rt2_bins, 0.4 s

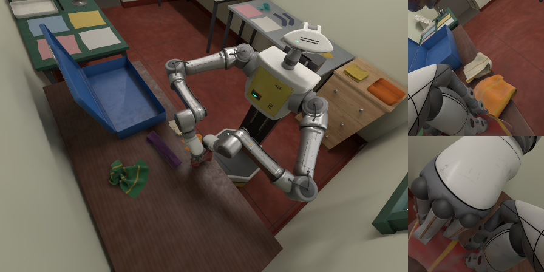R 602 -6 921, 0 0 -100, 10 99 0, 0, tips 17 39 134, 26 53 135, 6 53 135, -11 47 60. L 519 4 921, 0 0 -100, 10 100 0, 0, tips 16 -37 135, 26 -52 135, 7 -54 136, -11 -47 60. Base. Camera 937 251 1776, -44 -32 -84, -74 66 14

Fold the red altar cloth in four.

0 127 124 118 120 129 128 255 128 128 128 128 128 128 128 128 128 128 128 128 128 125 118 120 128 128 255 128 128 128 128 128 128 128 128 128 128 128 128 128 128 128
